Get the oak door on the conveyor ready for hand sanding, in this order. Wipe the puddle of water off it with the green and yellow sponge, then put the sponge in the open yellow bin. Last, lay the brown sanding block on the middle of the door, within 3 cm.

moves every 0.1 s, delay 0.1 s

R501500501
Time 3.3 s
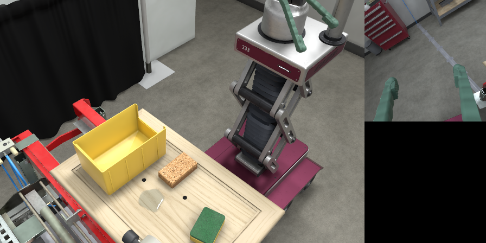C547 R586627441558564450421528445096e592529532

R497503496501502501500
R490510489504506504500
R482519480507510506500
R474528471509514509500
R469533466509516511500
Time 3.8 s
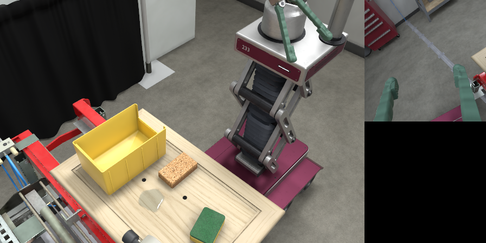C547 R578636432545574450412526459096e588530525

R467534464509517512500
R466534463509517511500
R467534463507517511500
R466535463506517511500
R466535463505516510500
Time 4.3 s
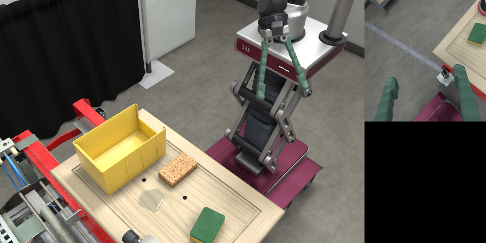C547 R559655412515588454401512491096e580534502

R466535463503516510500
R467535464502515509500
R467535464501514507500
R468536465499514506500
R469537466497513505500
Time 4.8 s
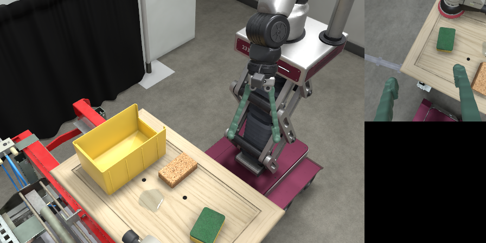C547 R542673393493590458401499515096e578545479

R469539467497513504500
R470540468496512503500
R472541469495512502500
R472541472495512500500
R475540474495511499500
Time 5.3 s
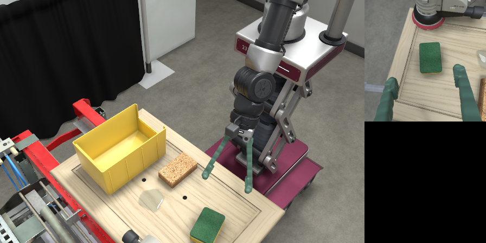C547 R526696375479588457407496537096e571565456

R480533480495508500500
R488522488496506500500
R493511495
R498504500498501500500
hold
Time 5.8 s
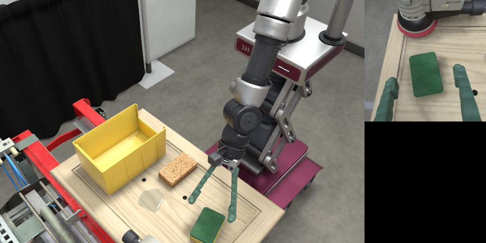C547 R518709366475586455412500548096e563582447

hold
hold
hold
R501500503
R501499504
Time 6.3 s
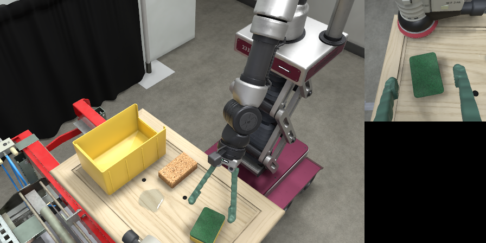C547 R518709366475585454412500548096e562582448

hold
hold
hold
R500511500
R499521496
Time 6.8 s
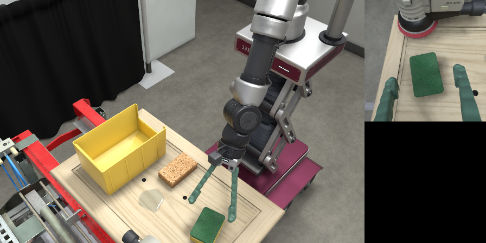C547 R518710366475585454412500548096e562583447

R499526495
R499526496
R499522499
R499517501
R499508502
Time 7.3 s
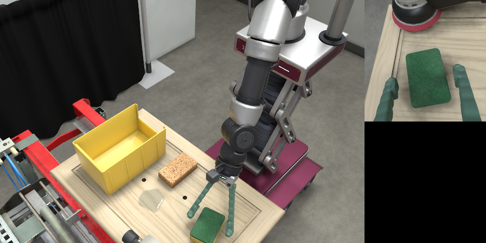C547 R517723362475586455412500548096e558594443

R501502503
R501500504
R501501504500501500460
R500501504500501500460
R501500504500500500460
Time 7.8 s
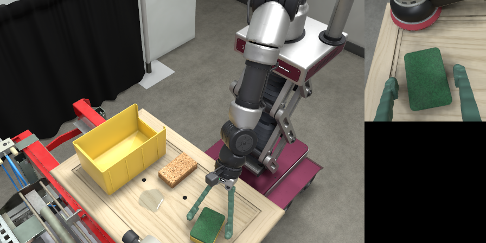C547 R517723362475585455412500548082e558594443

R500500505500500500463
hold
hold
hold
hold
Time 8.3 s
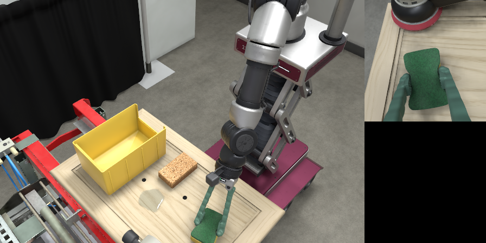C547 R517723362475586455412499548047e559594443

R497492506499503500500
R492483508499505500500
R483481512500507500500
R475485517500508500500
R466492520500509500500
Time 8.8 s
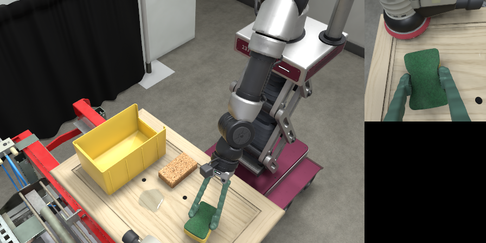C547 R510716365470585457417499556047e563589443

R458499524500511500500
R459502523500511500500
R464504521499509500500
R473512518499505500500
R480521515
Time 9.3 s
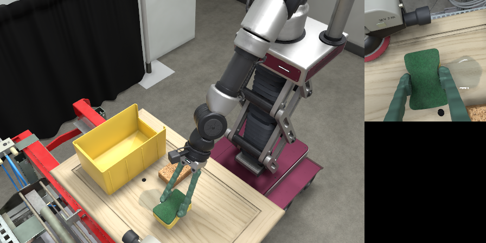C547 R490718375465586462427500568047e556593444

R490521510500501501500
R497516507
R500508505
hold
hold
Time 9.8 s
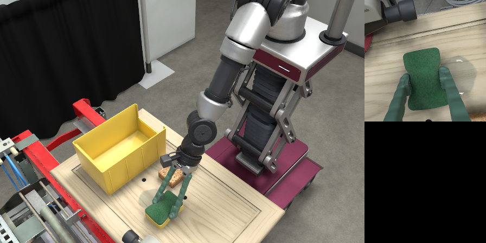C547 R486724376463585463427499569047e551597445

hold
R494503513
R486503520
R480503525
R479503527
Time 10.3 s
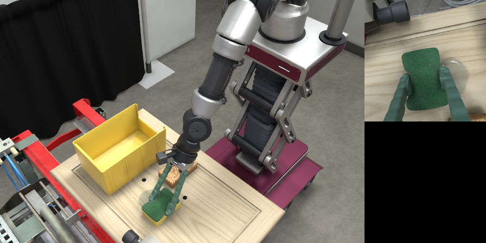C547 R482724381463585463427499569047e543596450

R480504527
R480504527
R481504526
R484504525
R493504521
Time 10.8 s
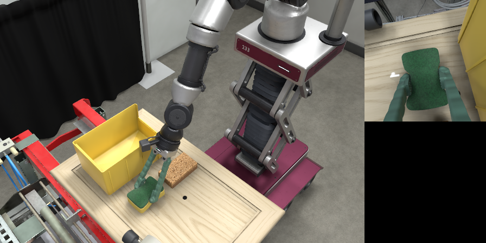C547 R471724391464585462427499569047e529595461

R503504515
R513505504
R519505495
R524504489
R525504487
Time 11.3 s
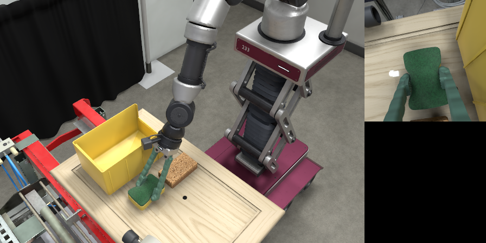C547 R476724389463585462427499569047e531594459

R523504488
R519504491
R513504498
R508504503
R504504506
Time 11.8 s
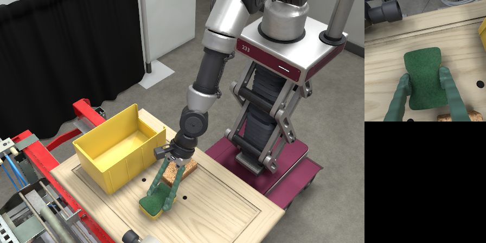C547 R482724383463585463427499569047e539594453

R504504506500500499500
hold
R504504506
R503502506
R502492508
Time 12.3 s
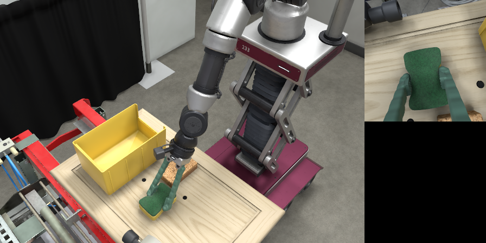C547 R482724383464585463427499569047e540594452

R500479511
R493465519e518490494
R488457524500502499500e517484498
R485453527500502499500e519484498
R485451525e519486498
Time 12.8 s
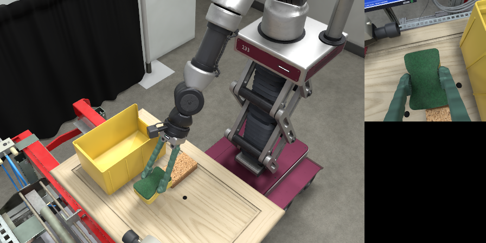C547 R477704390464586463428500570047e546579457

R483452526500501500500e513489500
R479459531e505493502
R474473538500501500500
R470487543500502499500
R467496546
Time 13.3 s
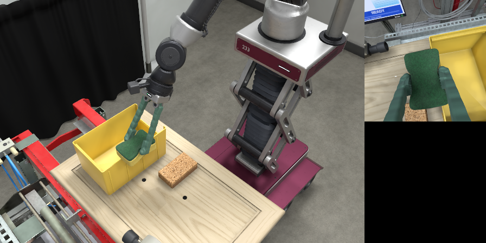C547 R466686405463586464429499571047e548567466

R470502544
R478503534500501500500
R486503523
R494502512
hold
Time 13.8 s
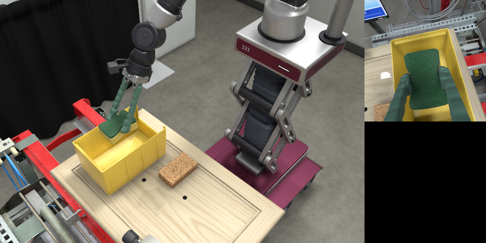C547 R453686423463586465430500572047e535565478

hold
hold
R503511502
R503523502
R503536502500501499500
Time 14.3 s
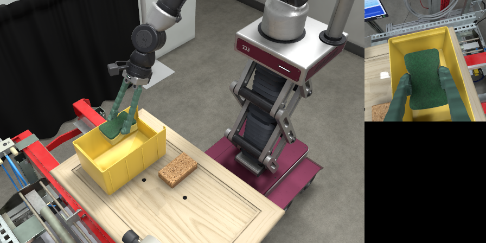C547 R454691423463586465430499572047e532567479

R503545503
R504550503
R503549506
R503541506
R504532505
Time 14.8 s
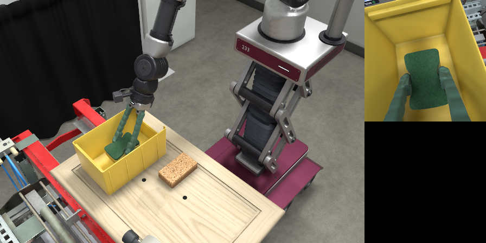C547 R454715422464587466431500572047e512584489

R505524504
R504519505500500500531
R503511505
hold
hold
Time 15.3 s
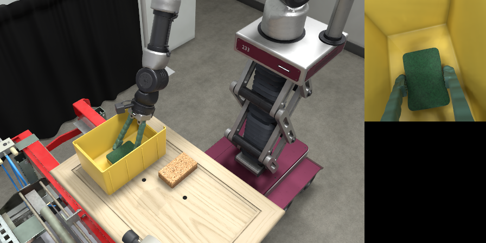C547 R454722422464586465430500572074e507591492

hold
hold
hold
R505501505
R506491506
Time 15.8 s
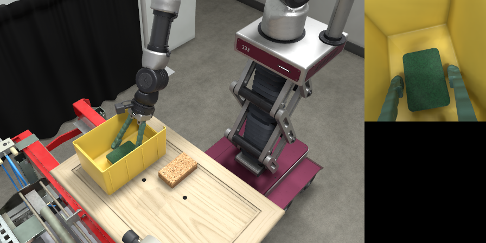C547 R454722422464586465430500572078e507591492

R507478507
R509464509
R510455510
R511451509500500499500e554469452
R515450507e555474454
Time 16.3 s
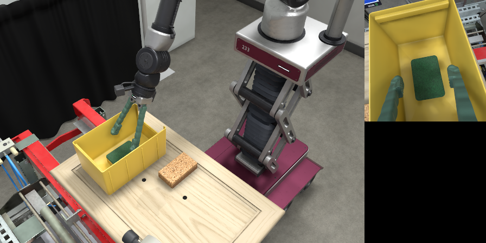C547 R456703424464586465430500572078e517577489

R525465503e545484462
R534478497e535492468
R545492492501500499500e528498472
R553501488e523502475
R556506487501501499500e520505475
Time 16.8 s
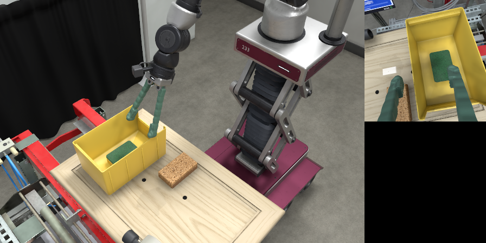C547 R475688420465587466430499571078e541559482

R555509488500500499503e515507476
R548520491501500499500e497516480
R537530493501500499508e480527483
R522540496
R513547498499500499500
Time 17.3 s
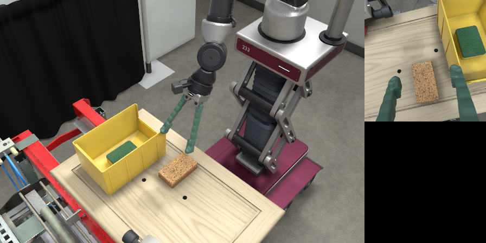C547 R497700413465588467430499571086e536564479

R506537500
R504525502
R502510502
R502503502500500500503
hold
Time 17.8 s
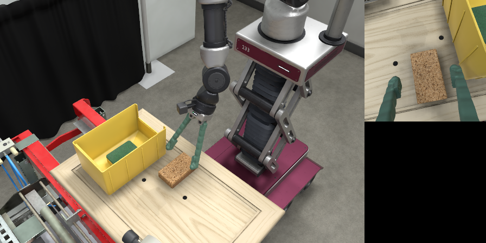C547 R498711412465587466430500571088e527574478

hold
hold
hold
hold
hold
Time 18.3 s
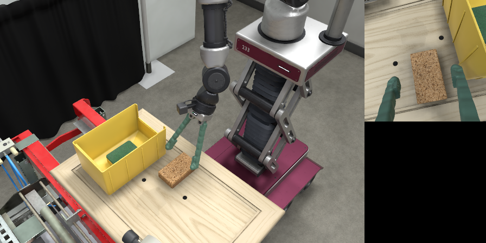C547 R498711412465587466430500571089e527574478

R501501504
hold
hold
hold
R500509501
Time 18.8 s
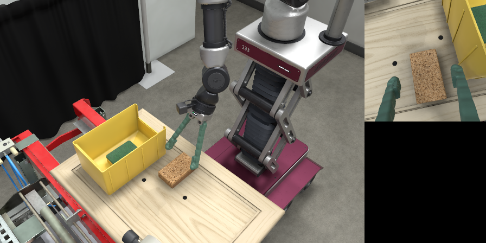C547 R498712412465587466430500571089e527574478

R499518500
R498522500
R498522499
R499518500
R499514501
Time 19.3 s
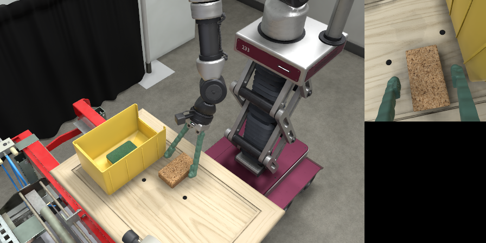C547 R497722410465588466430500571089e521584475

R500508501
hold
hold
R501499503499501500461
R501500503
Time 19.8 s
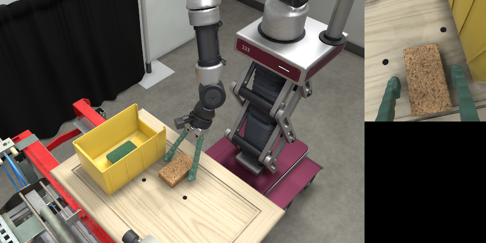C547 R497724410465587466430500572087e520587475

hold
hold
hold
hold
R500489500
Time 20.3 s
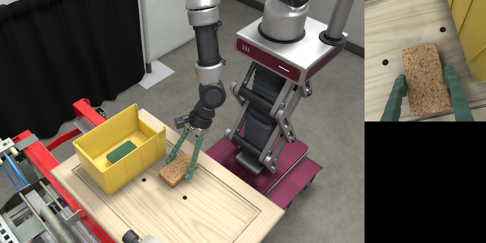C547 R497724410465587466430501572064e520587475

R497479497
R492480491501500500500
R487488484
R483497478501500500500e528511462
R483504478e531520455
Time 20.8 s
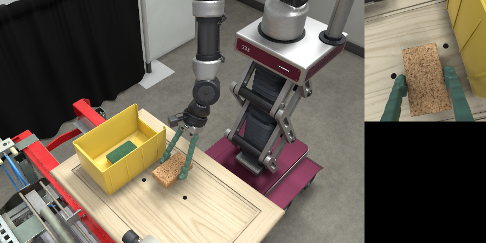C547 R491717404466588466430500572064e526581473

R487510483e522527461
R493517491e509533471
R498519499e500532481
R500515503e498526487
R501509506500501500500e501521487
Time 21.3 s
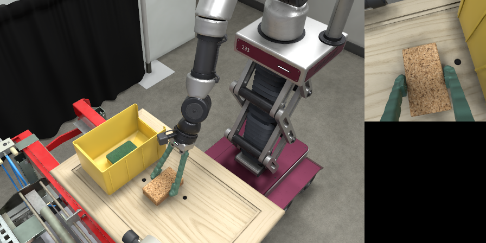C547 R485724395465588467430499571064e531589462

Re505515487
hold
hold
hold
hold
